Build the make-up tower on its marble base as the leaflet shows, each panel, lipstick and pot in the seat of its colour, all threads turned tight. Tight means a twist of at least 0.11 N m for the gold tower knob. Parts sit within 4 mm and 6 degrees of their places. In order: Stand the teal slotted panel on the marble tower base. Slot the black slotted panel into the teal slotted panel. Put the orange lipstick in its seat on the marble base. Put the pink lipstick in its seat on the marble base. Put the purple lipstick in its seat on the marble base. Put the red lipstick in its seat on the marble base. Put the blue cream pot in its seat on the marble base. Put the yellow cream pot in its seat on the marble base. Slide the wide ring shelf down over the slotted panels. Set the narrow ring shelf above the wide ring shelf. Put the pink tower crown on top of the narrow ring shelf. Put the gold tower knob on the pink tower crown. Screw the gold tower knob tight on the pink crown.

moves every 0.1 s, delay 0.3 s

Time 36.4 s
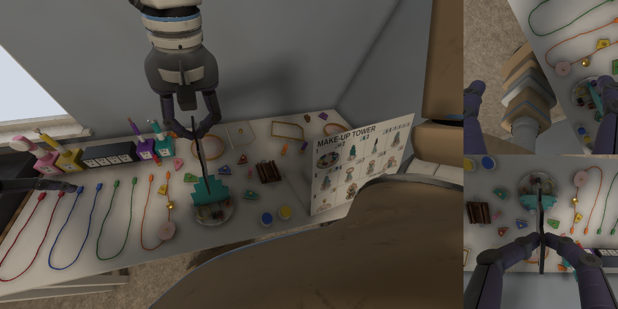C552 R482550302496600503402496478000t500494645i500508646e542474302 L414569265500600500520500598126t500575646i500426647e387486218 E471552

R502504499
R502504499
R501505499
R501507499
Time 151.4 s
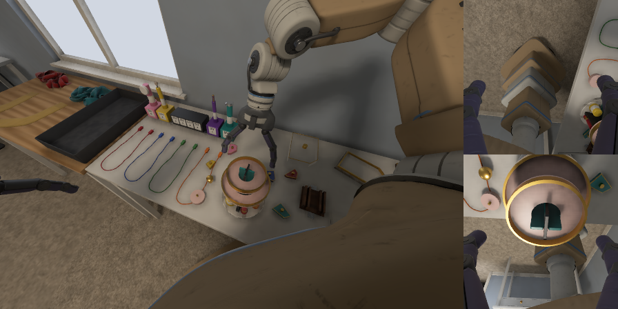C552 R509587318488595472593501464126t500430646i500572646e572506330 L414570265500600500520500598126t500575646i500426647e386487219 E471552

R446507492501504500500t500509500i500490500
R452519494501505500500t500510500
R462532495500505501500t500510500
R472543497500505501500t500506500i500499500
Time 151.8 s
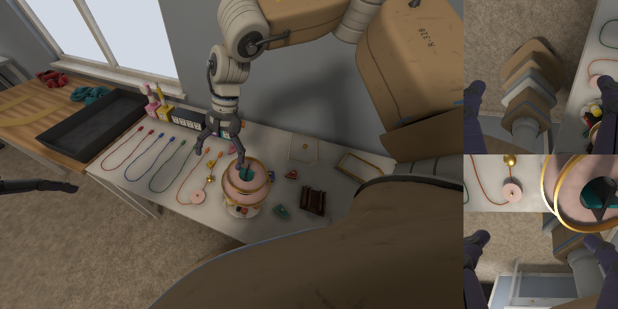C552 R487588315488595472591500459108t500433646i500558646e553507331 L414570265500600500520500598126t500575646i500426647e387487219 E471552

R481550498501505501500t500503501i500487500
R486554498501505501500t500500499i500499500e479534499
R489553498501504501500t500501500i500499500
R490551499501504501500t500502500i500506500
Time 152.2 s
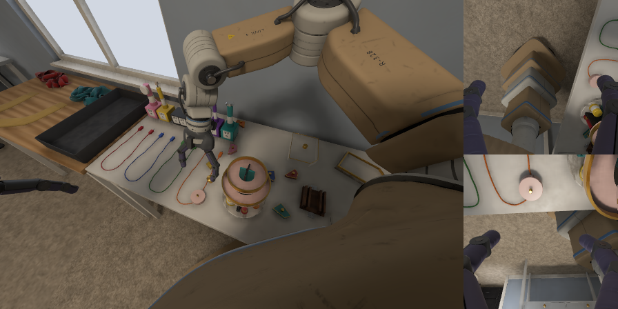C552 R473600313487595473589499454093t500444646i500554647e536515330 L414570265500600500520500598126t500575646i500426647e387487219 E471552

R493545500501503500500t500502500
R497536500501502500500
R501523500
R502509500
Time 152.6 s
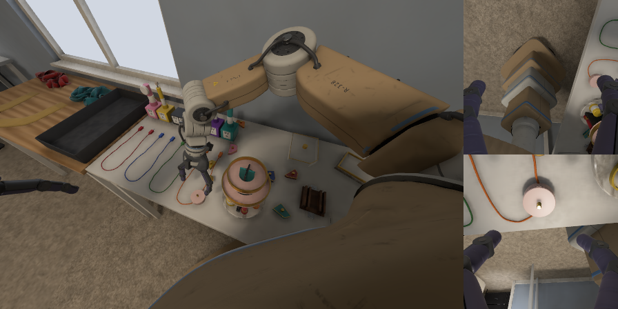C552 R466625312485595474585499448089t500446647i500551647e527530329 L414570265500600500520500598126t500575646i500426647e387487219 E471552

hold
hold
hold
hold
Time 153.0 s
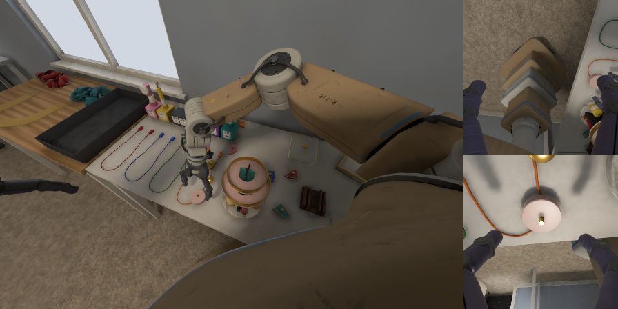C552 R466633313485596475585499447090t500447646i500553647e524537327 L414570265500600500520500598126t500575646i500426647e387487219 E471552

R502499500
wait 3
R501506499t500512500i500489500
R501514499
R502519499t500510500i500489500
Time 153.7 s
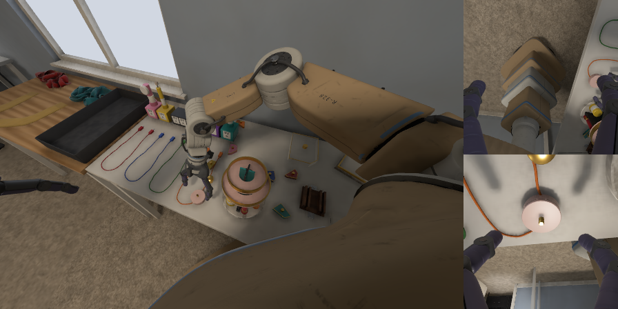C552 R466633313485596475585500447090t500447646i500553647e525537328 L414570265500600500520500598126t500575646i500426647e387487219 E471552

R502521499500500501500t500505500i500489500
R502520499i500495500
R501517499t500503500i500495500
R501510499t500504500i500496500
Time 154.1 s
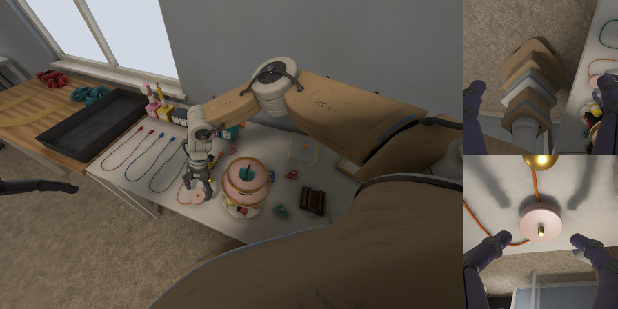C552 R466640313485596475585500447067t500458646i500542647e524541327 L414570265500600500520500598126t500575646i500426647e387487219 E471552

Rt500505500
Rt500501500
Rt500511498i500483496
Rt500520495i500469491
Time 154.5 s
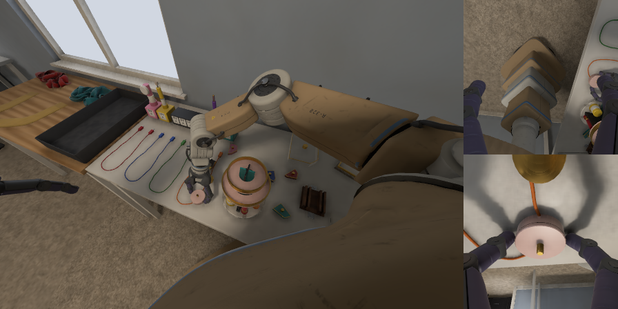C552 R466646313484595474585500447057t500462646i500536647e523546325 L414570265500600500520500598126t500575646i500426647e387487219 E471552

Rt500524493i500466488
R502497499t500519495i500473492
R502487499t500520495i500472492
R502476500t500519495i500473492
R504463500500497500500t500519496
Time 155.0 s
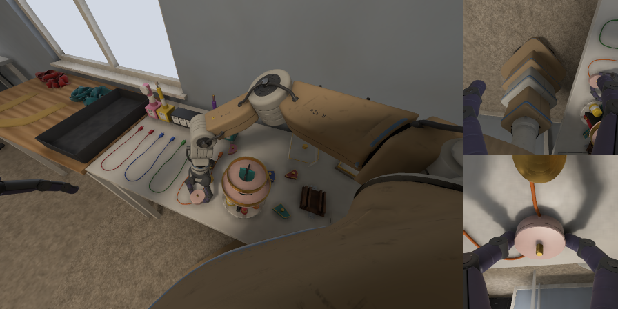C552 R466646312484595475585500447052t500465646i500533646e523546325 L414570265500600500520500598126t500575646i500426647e387487219 E471552

R506453499500493500500
R508446499501490499500
R509445499501488499500t500518496i500474493
R510443500501487499500e506456498
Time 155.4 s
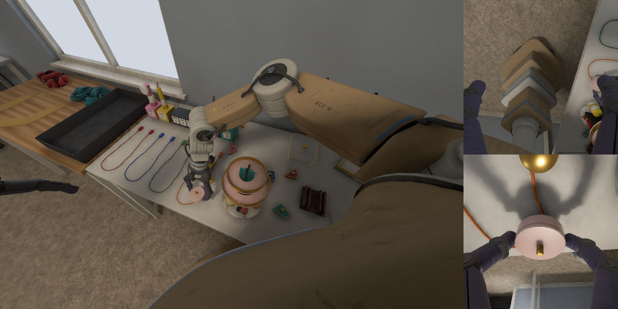C552 R466638313484595475586501448052t500465646i500533646e525540328 L414570265500600500520500598126t500575646i500426647e387487219 E471552

R510444499500487499500
R510444499500488499500
R511445500499488499500
R517448500499487499500
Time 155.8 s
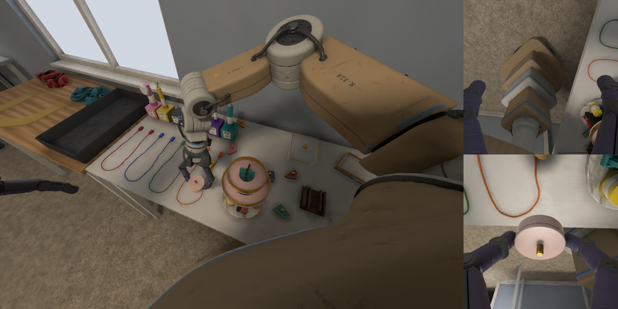C552 R470615313488596474593501462052t500465646i500533646e528523329 L414570265500600500520500598126t500575646i500426647e387487219 E471552

R525451500499485500500
R537464500499485500500
R548476500499485499500
R554489500499486499500
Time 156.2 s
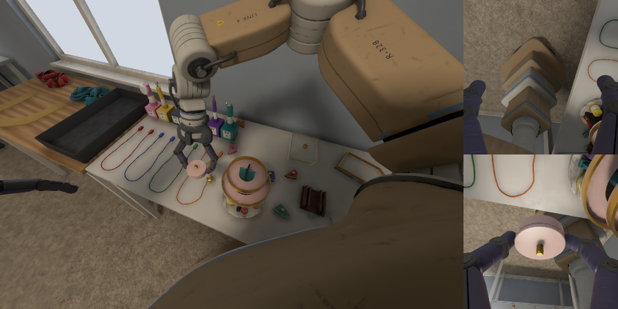C552 R475592313494596473598500480052t500465646i500533646e533507326 L414570265500600500520500598126t500575646i500426647e387487218 E471552

R556497501499487499500
R553504501499489499500e537496503
R545509500499491499500
R528516499499494499500
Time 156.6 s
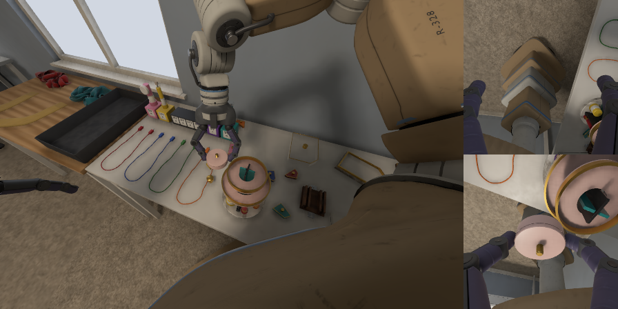C552 R492582313500596472600500500052t500465646i500533646e547498326 L414570265500600500520500598126t500575646i500426647e387487219 E471552

R512519499499497500500
R502513499
hold
hold
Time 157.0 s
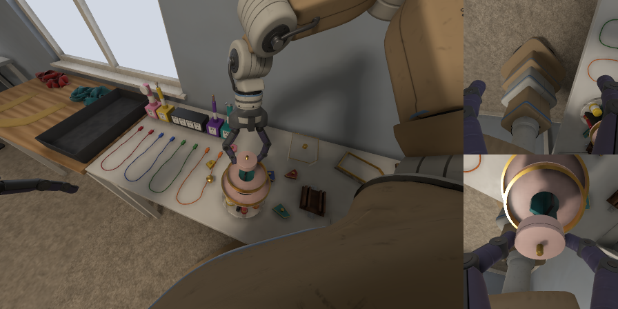C552 R510586314504596471599500513052t500465646i500533646e560499328 L414570265500600500520500598126t500575646i500426647e386487219 E471552

hold
hold
hold
R500499499
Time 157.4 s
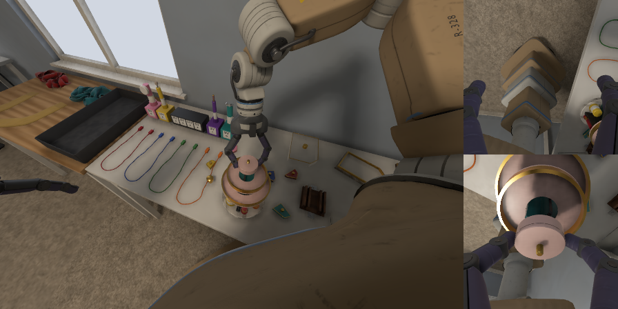C552 R511589314504595470599500514052t500465646i500533646e560501329 L414570265500600500520500598126t500575646i500426647e387487218 E471552

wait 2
R501503499501500500500
R501508499
R501510499
R501509499
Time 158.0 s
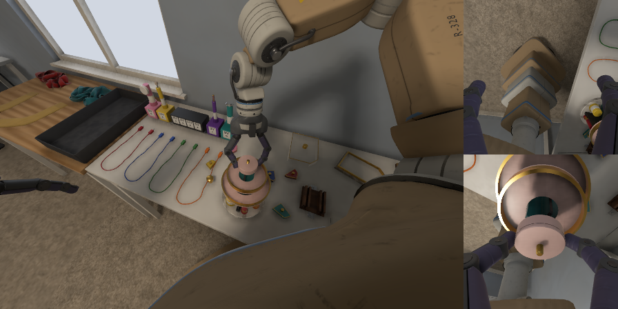C552 R510590314504595470599500514052t500465646i500533646e560501329 L414570265500600500520500598126t500575646i500426647e386487219 E471552

R501507499
R501506499
R501507500
R501508500
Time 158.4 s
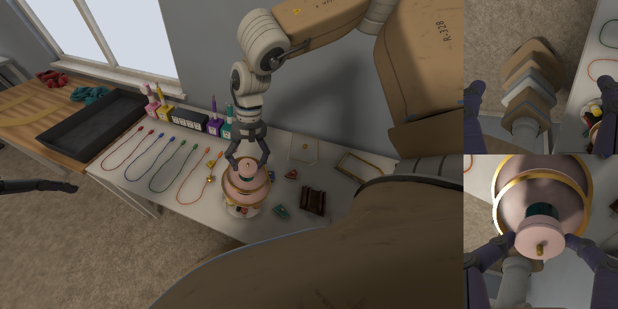C552 R511594314504596471599500514052t500465646i500533646e559503330 L414570265500600500520500598126t500575646i500426647e387487219 E471552

R501505499
hold
hold
Rt500514497i500480495
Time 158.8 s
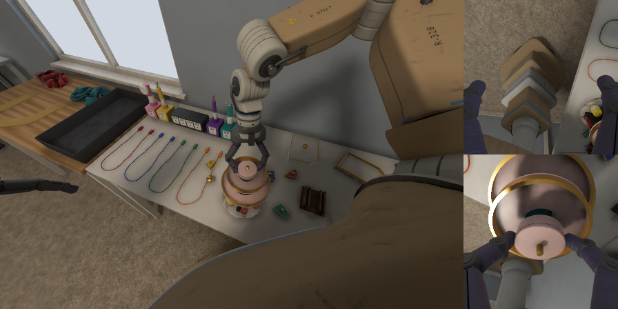C552 R511597314504596471599500514052t500465646i500533646e558505331 L414570265500600500520500598126t500575646i500426647e386487219 E471552

Rt500505499i500493499
Rt500499500i500501500
Rt500497500i500503500
Rt500495500i500505500
Rt500491500i500510500
Rt500493500
Rt500496500i500505500
hold
